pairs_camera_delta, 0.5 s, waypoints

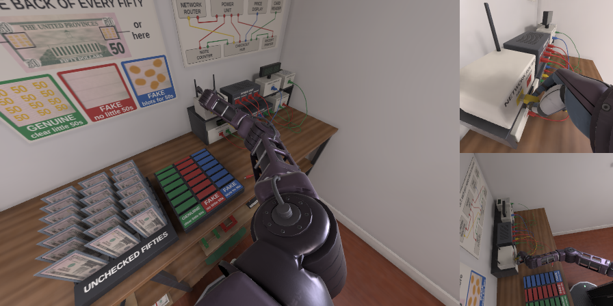R -69 -209 780, -35 24 90, 81 -41 42, 3, tips 12 28 104, 13 49 106, 6 37 53, -8 36 47, -18 35 42. Base. Head -52 45. Camera 622, 0 -71 -71

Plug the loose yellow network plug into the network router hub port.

position x=-4 y=+0 z=+3 rotation rx=+0.0 ry=-0.1 rz=+0.0 grip=-3 thumb thumb_x=+5 thumb_y=+32 thumb_z=-17 index index_x=+7 index_y=-33 index_z=-20 middle middle_x=+0 middle_y=+0 middle_z=+0 ring ring_x=+0 ring_y=+0 ring_z=+0 little little_x=+1 little_y=-1 little_z=+1 | base forward=+0 left=+0 turn_left=+0.0 | head pan=+0.1 tilt=+0.0
